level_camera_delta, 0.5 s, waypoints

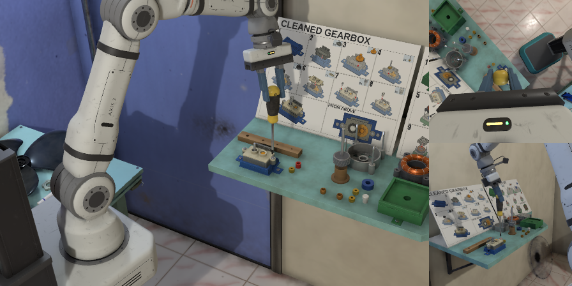R 100 871 1424, 12 93 -35, -94 -1 -35, 31. Camera 1108, -3 58 82, 100 5 0

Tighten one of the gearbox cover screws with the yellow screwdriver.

R503495504501385500491
